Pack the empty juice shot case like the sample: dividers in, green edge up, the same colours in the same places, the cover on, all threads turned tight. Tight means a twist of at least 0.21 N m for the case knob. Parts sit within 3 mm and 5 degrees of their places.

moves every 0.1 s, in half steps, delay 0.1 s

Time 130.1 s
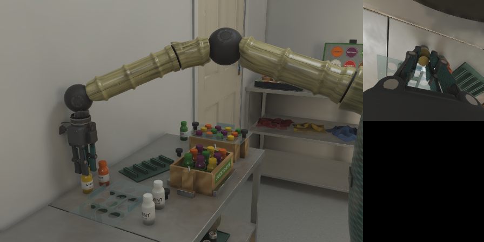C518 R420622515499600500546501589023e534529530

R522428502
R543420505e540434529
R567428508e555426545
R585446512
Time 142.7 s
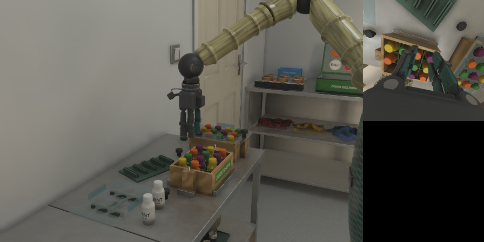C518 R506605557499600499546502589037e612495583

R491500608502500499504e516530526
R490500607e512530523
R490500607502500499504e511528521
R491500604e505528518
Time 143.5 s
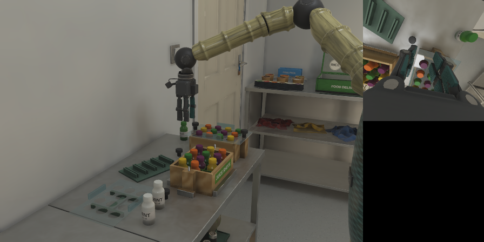C518 R502605605500600499546501589041e614508591

R490502605e484534513
R490508605e480538513
R491518599e472540510
R492532574e472536508
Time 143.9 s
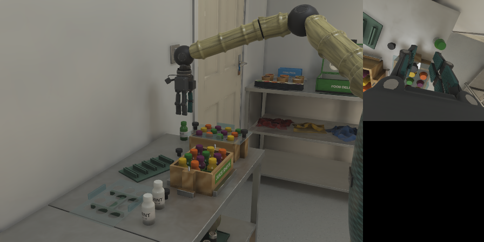C518 R501607628499600498546502589041e610516594

R495544546e476532506
R497538520e486520503
R499524503e493512504
R498508496
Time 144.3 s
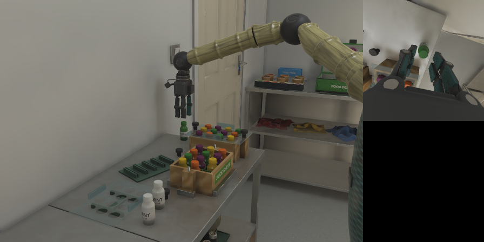C518 R500615637499600499546501589041e607521595

hold
hold
hold
hold
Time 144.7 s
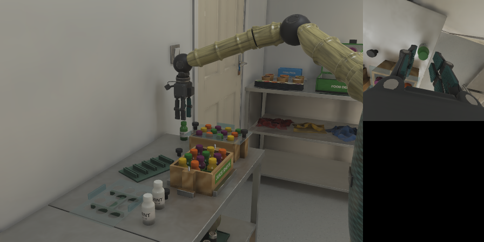C518 R500615637499600499546501589041e607521595

hold
hold
R500498496
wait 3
R501514497
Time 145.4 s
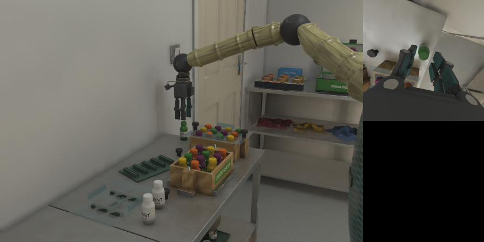C518 R500615637499600499546501589041e607521595

R503530496
R504534498
R502526499
R502512499
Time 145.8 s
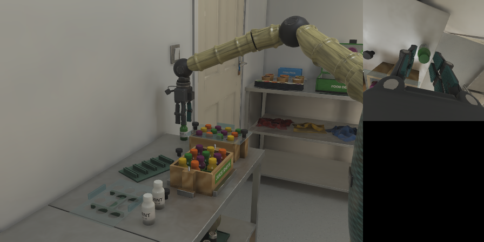C518 R500621637499600499546501589041e606523596

R499502498
R499498498
R499498498500500500478
hold
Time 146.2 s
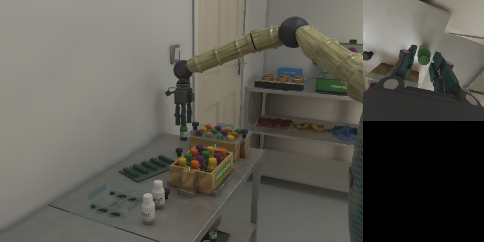C518 R500622637499600499546501589041e606523596

hold
hold
hold
hold
R501472497
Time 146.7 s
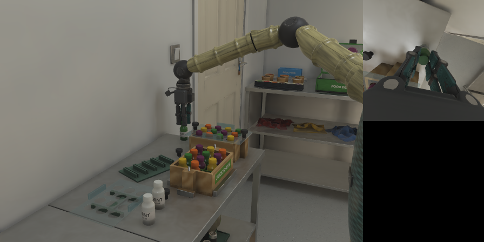C518 R500622637499600499546501589023e605523596

R502444495
R502414483e517466493
R505400470e525460491
R508402451e530452489
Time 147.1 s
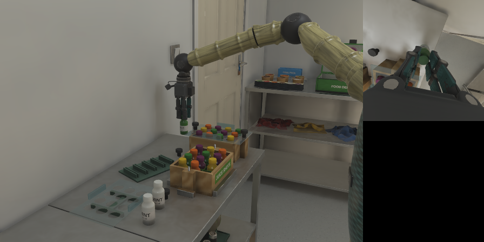C518 R500609634499600499546501589023e610516594

R511412431e534448487
R514430414e534452487
R516444401e533454485
R517460394499500498500e530460484
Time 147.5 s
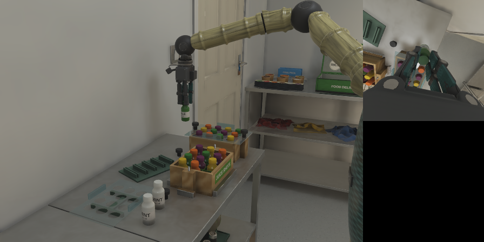C518 R503592619499600500546501589023e618505591

R517470390e527464486
R517482387e522468486
R517490385e517470484
R517496385e512472485
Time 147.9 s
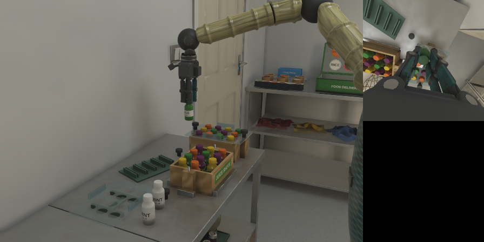C518 R506587596499600500546501589023e623498588

R518498384e507472483
R518500384e501472481
R518500384e498472479
R517500385e492470477
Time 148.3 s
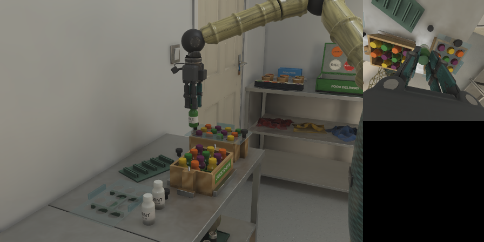C518 R510587574499600500546501589023e624493585

R517500385e489470474
R518500384e485468472
R517500387e481470469
R517500385500500500500e477468465
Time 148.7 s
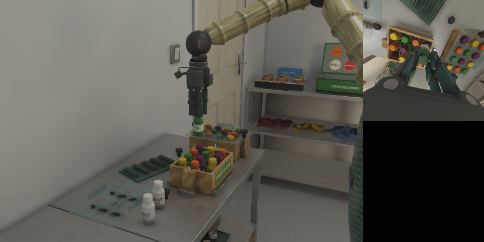C518 R514587547499600500546501589023e621484577

R517504387e473470462
R518516389e464472462
R515532400e458478463
R510550425e454490472
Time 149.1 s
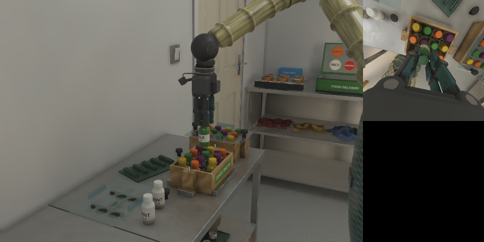C518 R518589523499600500546500589023e614477568

R505560454e456504485
R503550480
R502532495
R502512499
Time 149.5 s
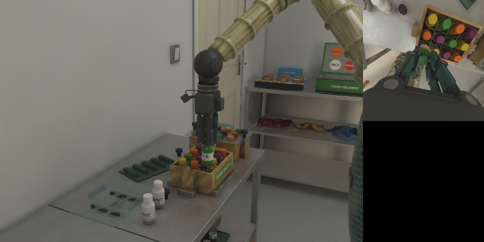C518 R519600515499600500546500589023e606478566

hold
hold
hold
hold
hold
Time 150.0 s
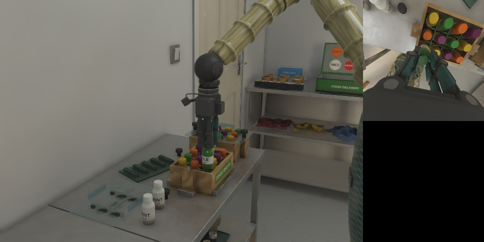C518 R519601515499600500546501589023e606478566

hold
R498500501
hold
R500500500
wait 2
R500520500496500502500
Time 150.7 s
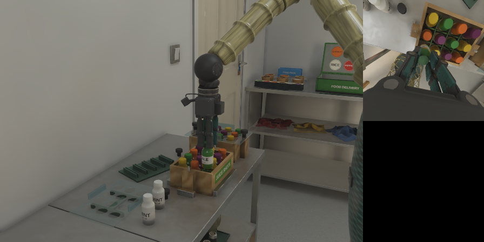C518 R519601515499600500546501589023e606478566

R500542500495500503500
R500562500e472526510
R500570500e462526504
R502562499e463520499
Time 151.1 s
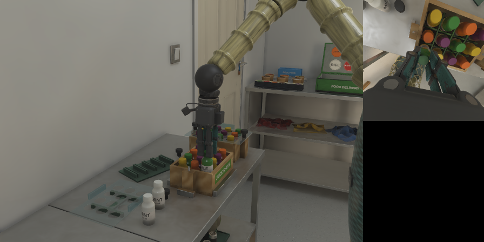C518 R519611515498600497546503589023e603481567

R502542499
R502524499
R500512500500500500510
R499504498
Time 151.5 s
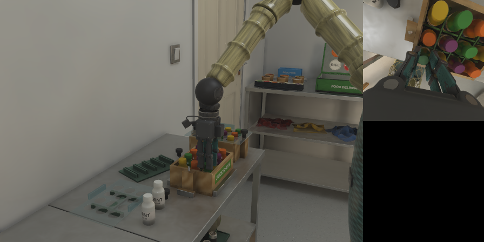C518 R519620515498600497546503589025e596485567

hold
hold
hold
hold
R500474500
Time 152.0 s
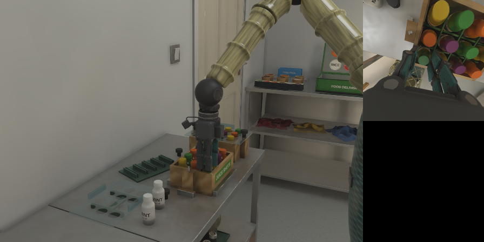C518 R519620515498600497546503589033e596485567

R497452499500496500500e531488507
R485446490501484502500e520496508
R470458482500470500500
R455476474500462500500
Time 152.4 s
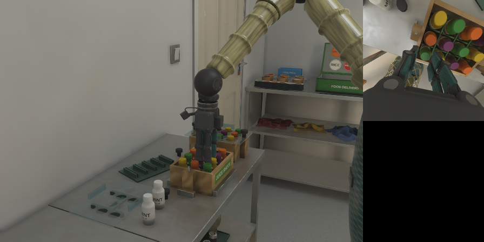C518 R516610513498600497535503593033e599484568

R446490470500462500497
R444498466502462499500
R444500466500460500500e446524488
R444502466501462502500e450528490
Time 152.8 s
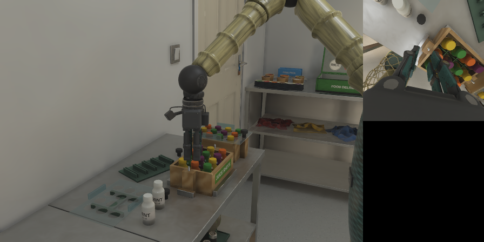C518 R505608507499600498510502599030e591486565

R445500468501462502500
R445500468501462502500
R444500466501462502500
R444500466500462500497
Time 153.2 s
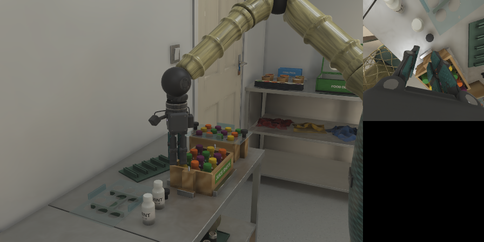C518 R492609499499600498478502598030e578493561

R445500468500462500500e451530485
R445504468501462502500e454532486
R444506466499462503500
R447512467499462503500
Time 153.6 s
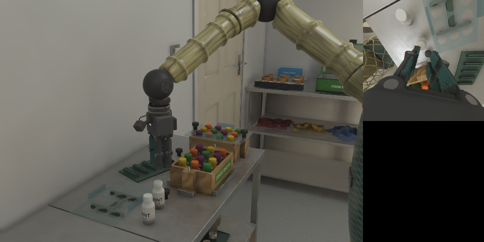C518 R480609493500600498451501587027e567500557

R447516469501462502500
R450526470501462502500
R454534472500462500500e452546482
R464544478500462500500e459550490
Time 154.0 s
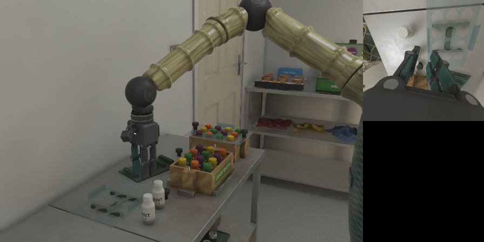C518 R469614486500600499428501570027e556508552

R474552484501462502500
R484550490501466502500
R493542495501474502500
R496532497499484503500
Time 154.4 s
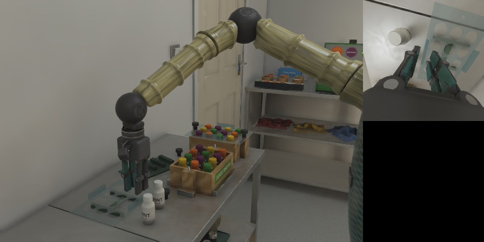C518 R464625484500600500413500550027e550516550

R500522500
R500510500500498500500
hold
hold
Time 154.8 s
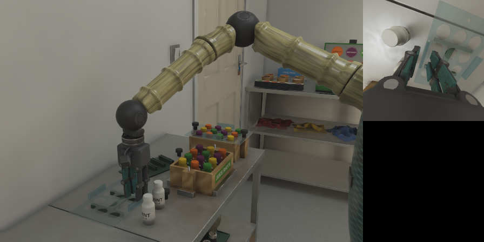C518 R464628484500600499412500547027e549518550

hold
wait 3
R501518502e496514505
R500534504e493520504
R500540504e492520502
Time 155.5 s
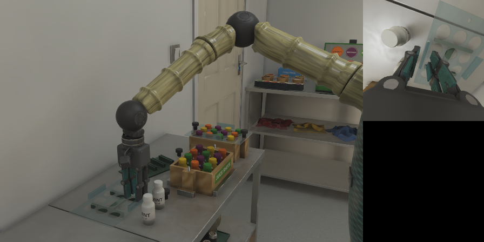C518 R464631484500600499412500547027e549520550

R500532500e493516499
R500516500e496508500
R500504500e500500500
R500500500e501500502
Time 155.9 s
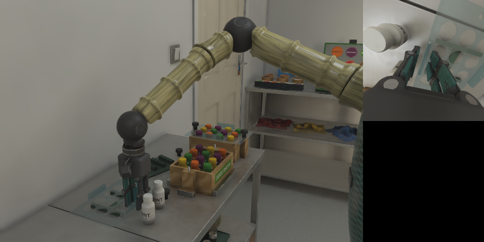C518 R464636485500600499412500547027e547522550

R502500499500500500473
hold
hold
hold
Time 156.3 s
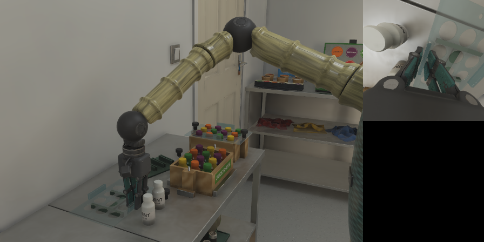C518 R464636485500600499412500547007e547522550

hold
hold
R500474500
R505446502
R519420510501500502500e536456517
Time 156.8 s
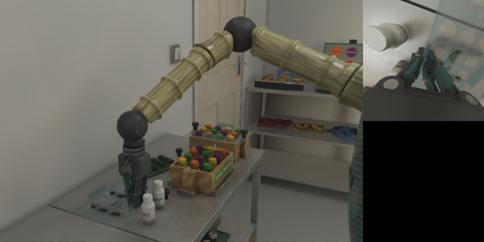C518 R464633485500600499412500547007e549519551

R536408522e552450531
R557412536e567448546
R573428545e575454553
R583444551e585460559
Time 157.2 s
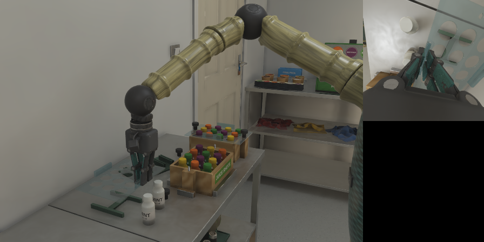C518 R474615490499600499412499547007e563508560

R590456555e588470560
R593466557e592478563
R597474560e595486561
R597482560e597492560
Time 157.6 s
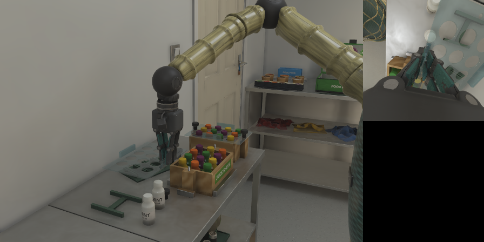C518 R493606502498600499412499547007e583503574

R599486559e600498558
R599490559e602506557
R597496560e604514556
R597502560e607522552
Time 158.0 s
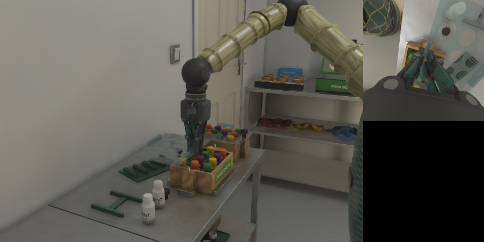C518 R514604515499600499412499547007e606504587

R593510557e603532550
R572530543e572536539
R546548528e535534524
R523546513
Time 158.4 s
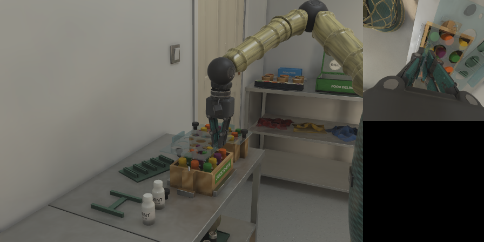C518 R532608526499600499412500547007e622512595

R506528503
R502512499
hold
hold
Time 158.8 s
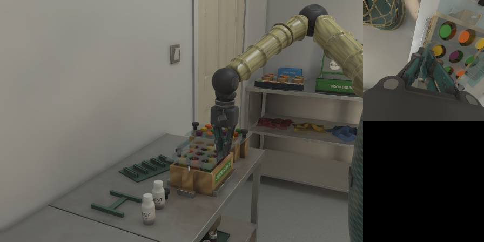C518 R533614527500600499412500547007e622513596

hold
hold
R499498498501498502500
hold
hold
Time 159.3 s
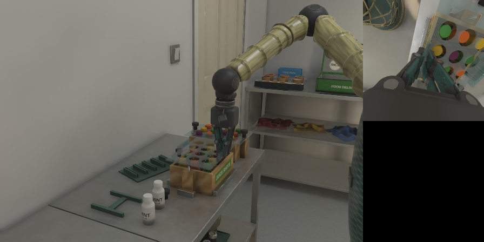C518 R533614527499600499411499546007e622513596

hold
R500502500
R500506500
R499508498
R499510498
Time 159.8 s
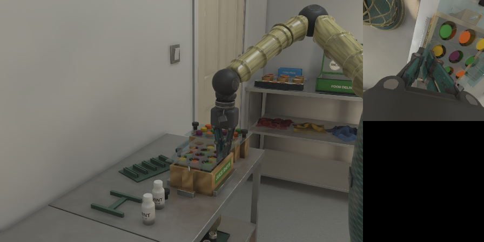C518 R533615527499600499411499546007e622513596

R502510499
R502510499
R501510497
R499512498
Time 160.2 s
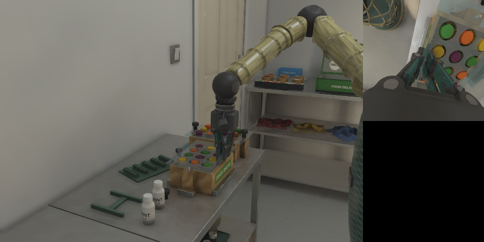C518 R533618527499600499411499546007e620514596

R500510500
R500508500
R500506500
R499502498
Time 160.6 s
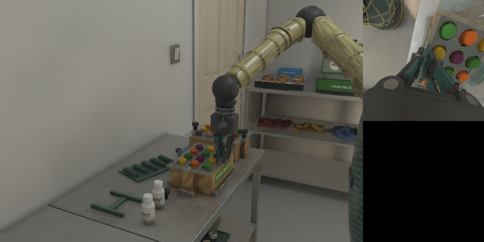C518 R533620527499600499411500546007e620514596

hold
hold
R502498499500500500510
R504500498500500500505
R503500496
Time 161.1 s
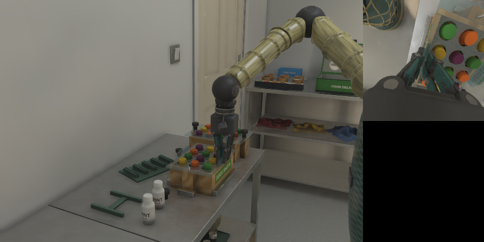C518 R534620527499600499411500546014e620514596

hold
hold
hold
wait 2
R500474500e512498501
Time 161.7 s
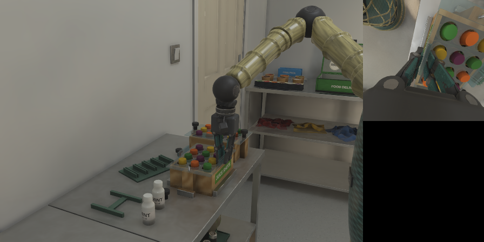C518 R534620526499600499411500546013e620514596

R496448497500498500506e517488498
R477432487500496500500e494474485
R452436473500494500508e464464474
R423462461502492499500e426464462
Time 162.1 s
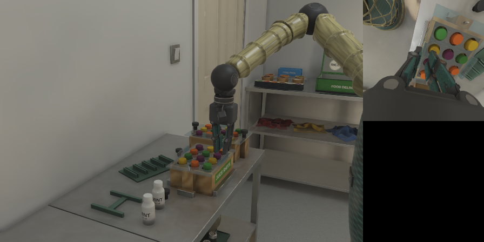C518 R529607524499600499410499544025e618509593

R407492452501492497506e398474452
R399510449499492498500e390486449
R397516450498492501507e392496448
R402524450499490503500e397504450
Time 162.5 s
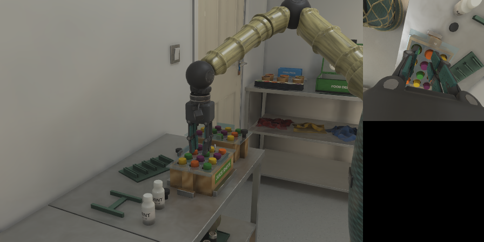C518 R508607514500600499408501538039e596505582

R404536451501490502503e397516450
R411556456501492502500e403528454
R424572463499492503500e413538460
R450576474499492503500e434540474
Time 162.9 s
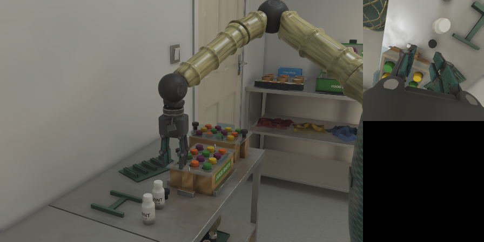C518 R489618504500600499405500532042e574511572

R475570486499494503500e457536487
R490554494499496503500e478526496
R497534499e487518498
R501516502
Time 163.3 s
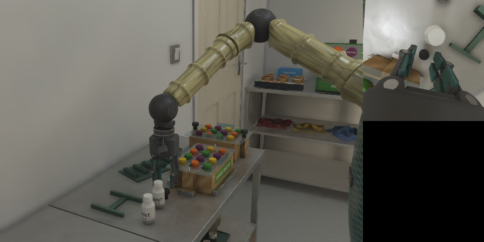C518 R485630502500600499404500528042e568516570

hold
hold
hold
hold
R500514500
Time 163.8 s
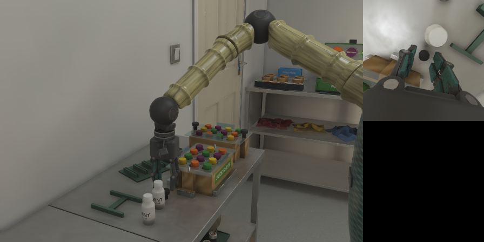C518 R485630503499600499404500528042e568517570

R498528501
R498532501
R498524501
R502512499
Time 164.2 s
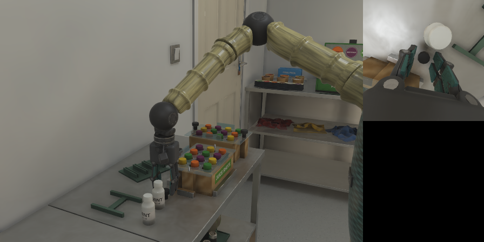C518 R485636503499600499404500529042e566519569

hold
hold
R499500498500500500478
hold
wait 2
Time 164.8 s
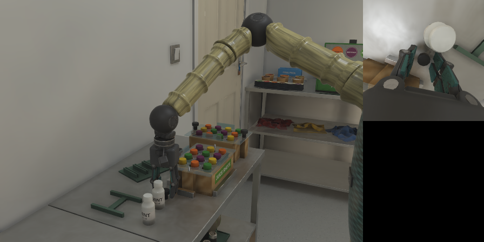C518 R485637503499600499404499529042e565519569

hold
hold
hold
hold
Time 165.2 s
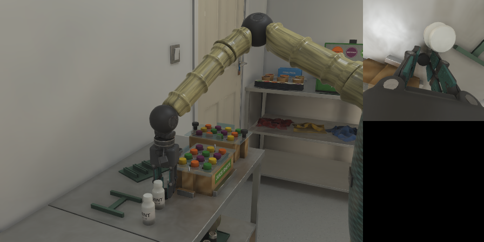C518 R485637503499600499404500529027e565519569

hold
R500500500500500500493
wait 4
R500474500e508492503
R500450500502498499500e516482505
R502442499502488499500
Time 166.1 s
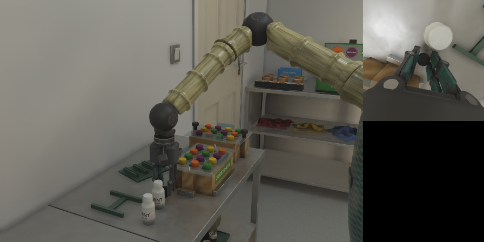C518 R485632503499600499404500528027e567517570

R501448497500478500500
R500462500500470500500
R501472502500464500500
R501478502500462500500e508508511
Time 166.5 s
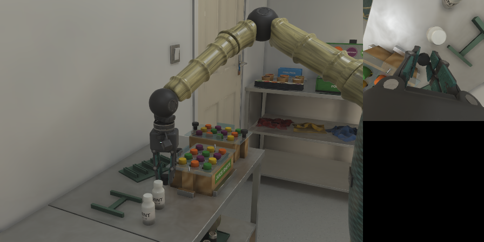C518 R485623503499600500400499507027e570515571

R502478499500462500500
R503478501500462500500
R504478500500464500500
R505480502500462500500
